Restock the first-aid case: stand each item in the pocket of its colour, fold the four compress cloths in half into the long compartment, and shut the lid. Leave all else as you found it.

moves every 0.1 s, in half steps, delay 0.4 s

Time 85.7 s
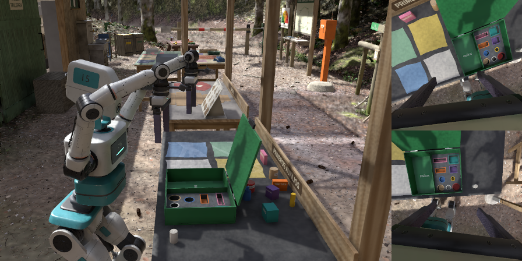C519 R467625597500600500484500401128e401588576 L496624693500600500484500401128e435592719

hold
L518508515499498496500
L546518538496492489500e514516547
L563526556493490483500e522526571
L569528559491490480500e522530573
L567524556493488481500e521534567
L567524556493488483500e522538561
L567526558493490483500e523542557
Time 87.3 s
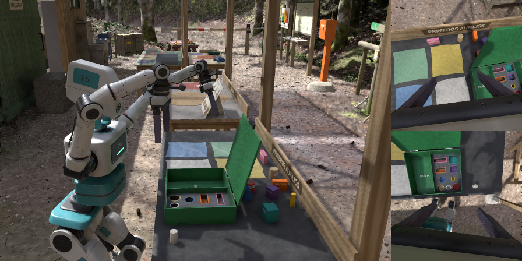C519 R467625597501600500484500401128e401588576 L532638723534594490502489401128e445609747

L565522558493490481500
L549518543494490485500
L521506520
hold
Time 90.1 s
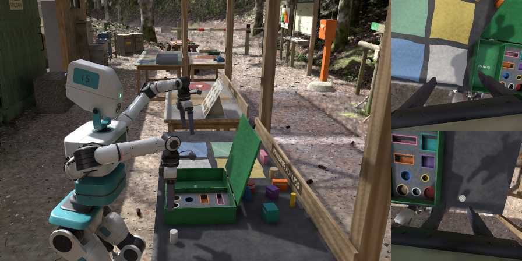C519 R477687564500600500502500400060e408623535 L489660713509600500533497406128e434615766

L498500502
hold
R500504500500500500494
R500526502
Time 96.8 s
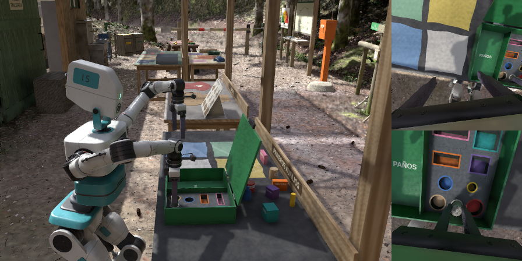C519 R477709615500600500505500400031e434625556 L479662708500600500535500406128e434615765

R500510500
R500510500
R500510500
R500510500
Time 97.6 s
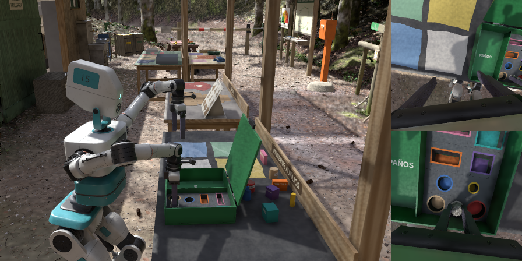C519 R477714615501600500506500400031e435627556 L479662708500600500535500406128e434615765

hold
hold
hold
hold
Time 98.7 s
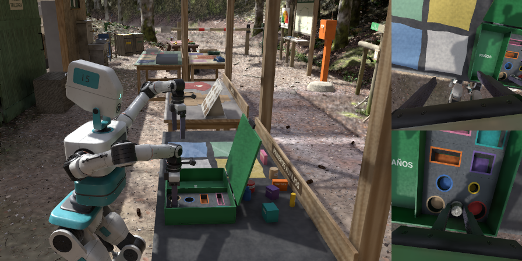C519 R477715615500600500506500400040e435627556 L479662708500600500535500406128e434615765

R500442500
R500432500
R498436500500502500500
R491444492498508502500e482474499
R484454485498514502505e477474494
R479468480500524500500e472480485
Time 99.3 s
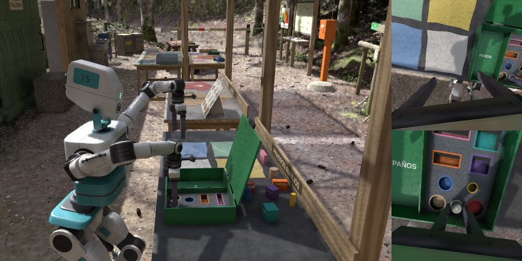C519 R477708615501600500506500400040e433625555 L479662708500600500535500406128e434615765

R475482478500532500508e471484479
R472490475500536500500
R470492475500536500503
R468492472500536502500
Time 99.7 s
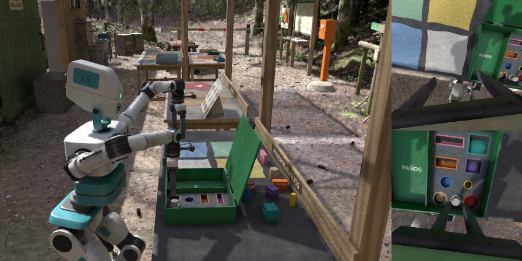C519 R476696613500600500500500400040e429620555 L479662708500600500535500406128e434615765

R468492472500536502503
R468492472500536500500
R468494472500534500504e463490479
R468494472500534502500
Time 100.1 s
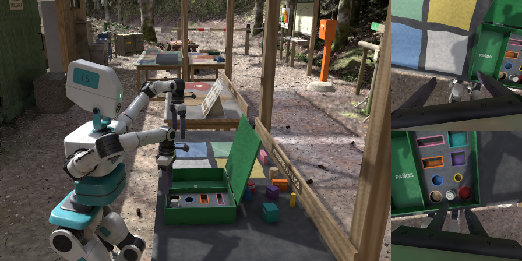C519 R469693608501600500474500403051e423617549 L479662708500600500535500406128e434614765

R470492473500536502503
R469492470500536500500
R469492470498536500503
R468492472498536502500
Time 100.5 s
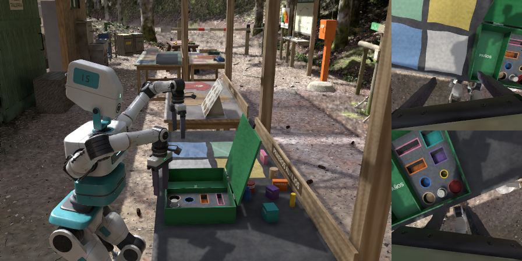C519 R462691602501600500449500414058e415615544 L479662708500600500535500406128e434615766

R468492472500534502503
R468494472500534500500
R468494472500536500503
R470492473500536500500e468522474
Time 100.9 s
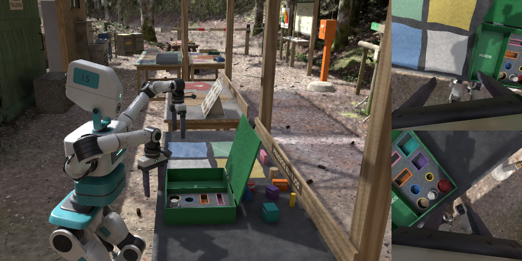C519 R456689595501600500428500431064e406615539 L479662708500600500535500406128e434615766

R470492473500534502503e472530473
R468494472498534502500e472528475
R468494472498536500504e470528476
R468492472500536500500
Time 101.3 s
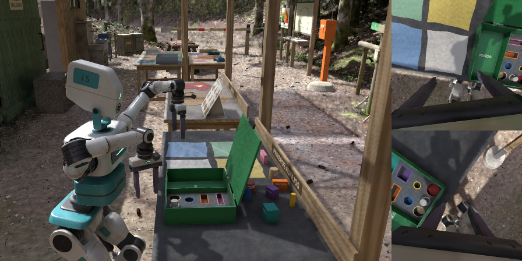C519 R448688589500600500412500453070e398617534 L479662708500600500535500406128e434615765

R468492472500536502503
R468492472500536502500
R472494475500532500500e475536481
R483496483500520500500
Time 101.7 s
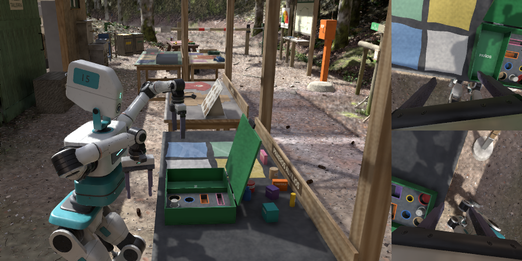C519 R442686583501600500402500479077e391624528 L479662708500600500535500406128e434615765

hold
hold
hold
hold
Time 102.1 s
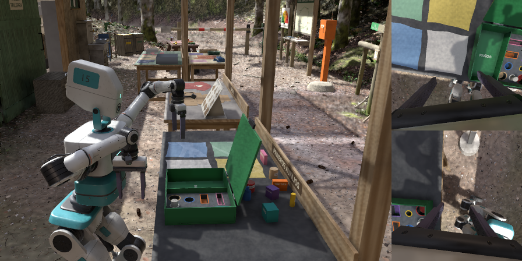C519 R435685577500600500400500505080e384631524 L479662708500600500535500406128e434615765

B500500503
B501500509
B502500515
B503500521
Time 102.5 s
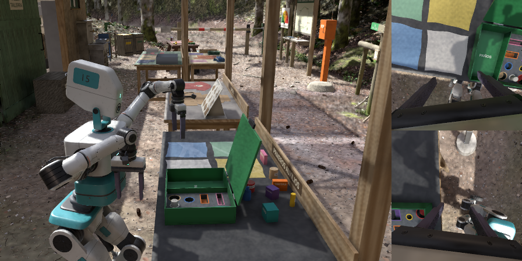C519 R434684576500600500400500508080e383632523 L479662708500600500535500406128e434615765

B504500527
L500500502 B504500533
B505500538
R500500502 B505500544
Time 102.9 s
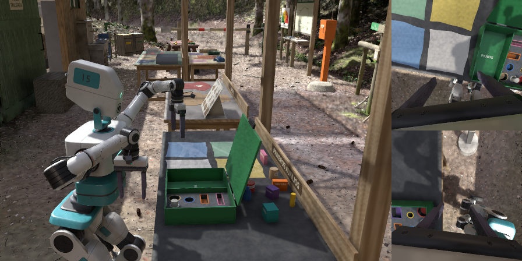C519 R437684578500600500400500505080e387632523 L477662712500600500538500407128e432614767

B506500549
B507501554
B508501558
R502500500 B508501563
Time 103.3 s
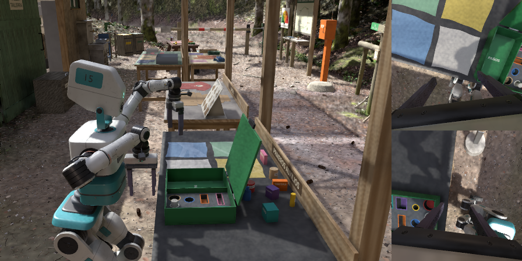C519 R447684585500600500400500494080e402632525 L473662722500600500548500412128e422615772

L498500500 B508500567
B509500571
B509500574
L500500502 B510501576
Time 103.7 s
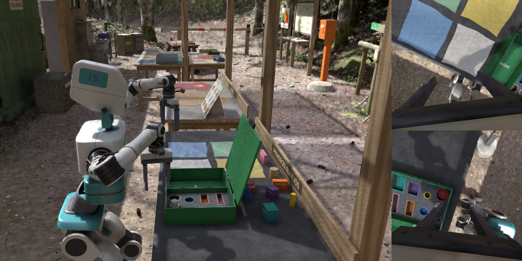C519 R462684599500600500403500477080e426632531 L464662738500600500562500421128e406615778

B510501578
R500500502 B510501581
R500500502500498500500 B510501583
B511501583
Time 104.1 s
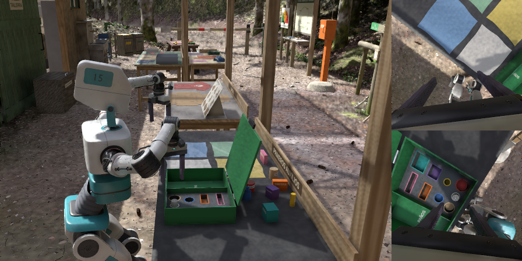C519 R476685619500600500410500456080e456632545 L447662755500600500578500437128e383615782

B511501584
B511501584
B510501584
B510501583
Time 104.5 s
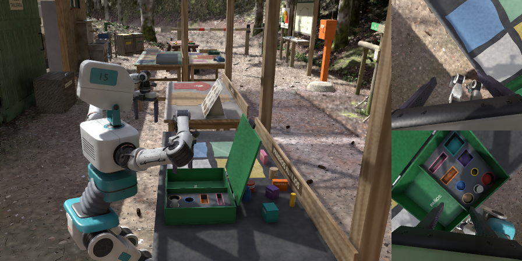C519 R487684646500600500424500435080e485631569 L425662770500600500591500458128e356615780

B510500582
B510500580
B510501578
L500500500 B510501576
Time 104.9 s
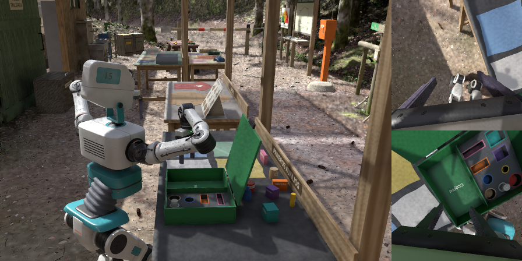C519 R491685675500600499443499418080e509631600 L399662780500600500599500483128e330615771

B509501573
B509500570
R500500498 B508500566
B508500562
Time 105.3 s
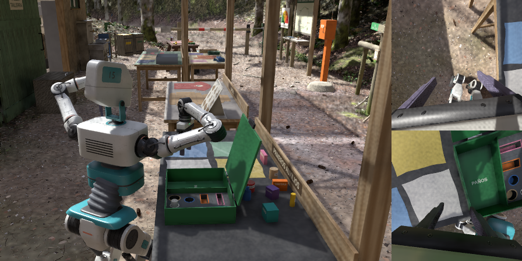C519 R487684703500600499465499406080e523631635 L373662782500600500600500507128e308615757

B507501557
B507501553
B506500548
L502500500 B505500542
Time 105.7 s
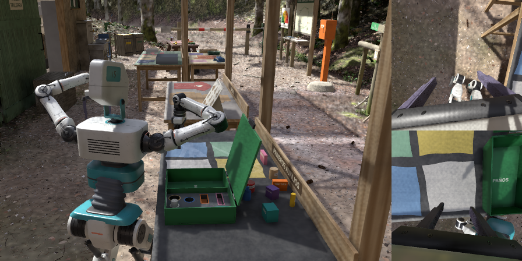C519 R479685725500600499486499401080e529631668 L350662779500600500596500528128e292615740

R502500498 B505500537
B504500531
B503500526
B502500520
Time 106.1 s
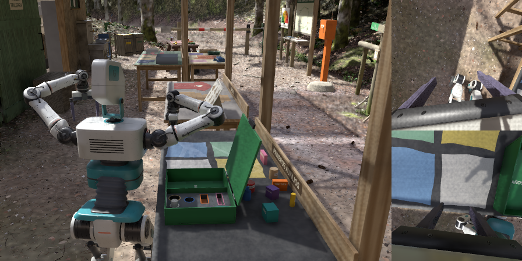C519 R470685741500600500501500400080e528631693 L334662773500600500590500543128e282615725

L500500500 B502500514
R500500500500502500500 L502500502 B501500507
hold
hold
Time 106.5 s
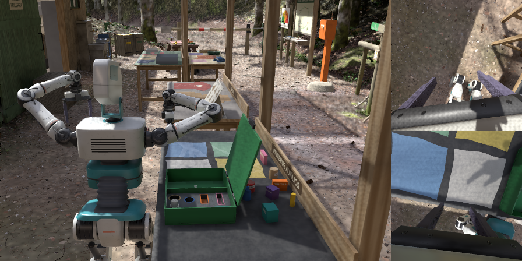C519 R464684749500600500510500401080e525632707 L326662769500600500586500551128e278615715

hold
hold
hold
B496500500
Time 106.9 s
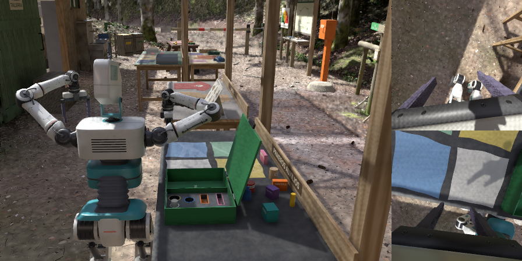C519 R462684750500600500511500401080e524632711 L324662768500600500585500553128e277615713

B489500501
B481500502
B473500503
B465500504
B458500505
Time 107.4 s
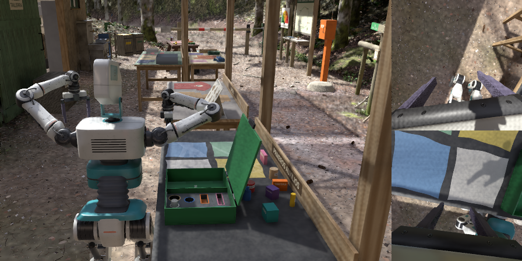C519 R462685749500600500511499401080e524632711 L324662767500600500585500553128e277615713

B451500505
B446500505
B441499506
B437499507
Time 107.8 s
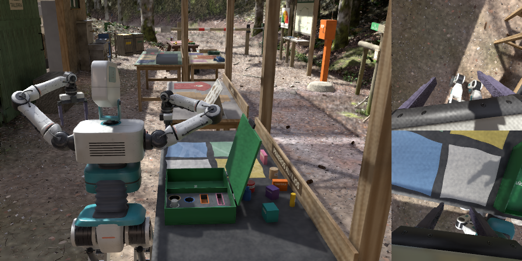C519 R462685737500600499512499401080e524632701 L324662753500600500585500553128e277615700

B434499507
B432500507
B431500508
B430500508
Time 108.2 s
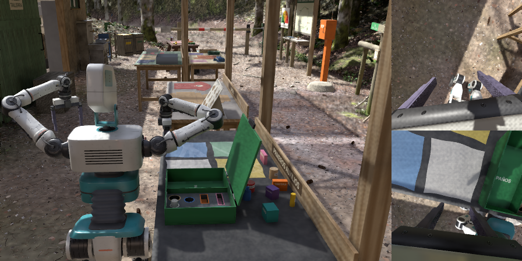C519 R462684713500600500514499401080e525632679 L324662728500600500584500555128e278615675

B431499507
B433499507
B436500507
B439500506
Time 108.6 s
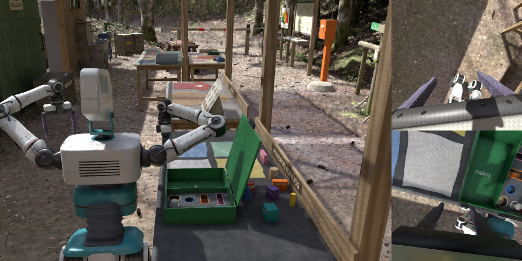C519 R462684685500600500517500401080e526632652 L324662695500600500582500557128e279615642

B444500506
B449499505
B456500505
B462500504
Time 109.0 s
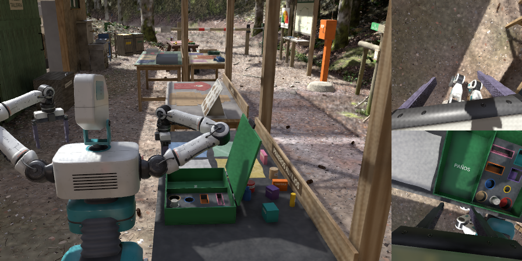C519 R463684657500600500519500402080e528632625 L324662665500600500581500559128e281615610

B470500503
B477500502
B485500502
hold
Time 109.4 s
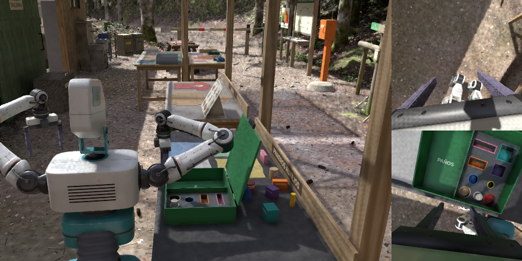C519 R465684636500600500520500402080e530632605 L326662642500600500580500560128e283615585

B499500493
B500500479
L502500500 B500500463
R502500498 B500500449
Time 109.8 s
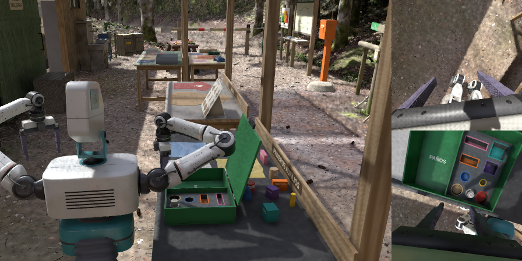C519 R465684628500600500521500402080e531632595 L326662632500600500580500560128e284615574

L502500502 B500500438
R502500498 B500500434
B500500434
L500500500 B499500439
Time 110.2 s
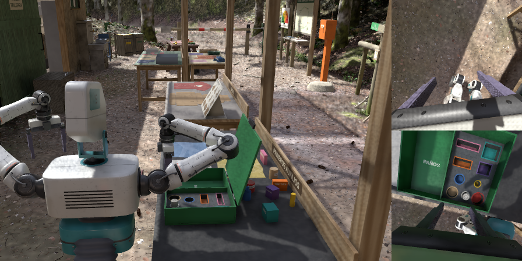C519 R471684623500600500513500401080e533632587 L333662639500600500584500554128e286615581

B499500449
B500500463
R498500502 B501500479
L498500500
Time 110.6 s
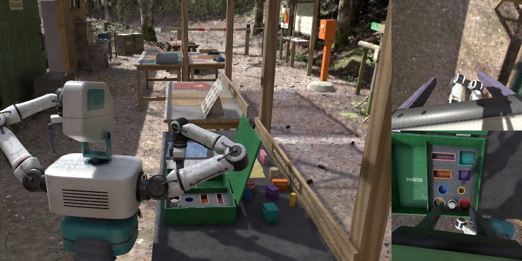C519 R485684608500600500493500400080e539632561 L353662652500600500593500536128e295614604

R498500502
hold
hold
hold
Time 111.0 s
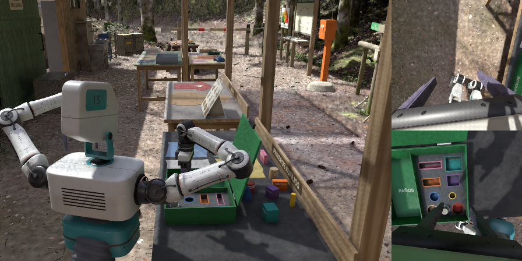C519 R491684600500600500483500401080e540632545 L364662656499600500596500527128e303614616

hold
Re507516509
Re509526516
Re507528517
Re506524515
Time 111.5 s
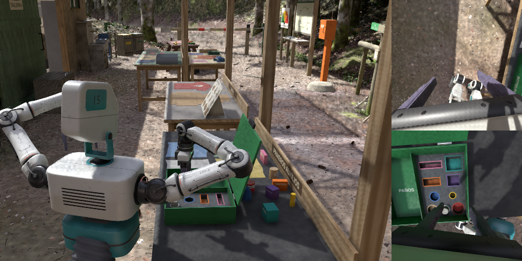C519 R490684600500600500484500401080e540632546 L363662656500600500596500527128e302614616

Re506524515
Re505524517
Re505524517
Re503522517
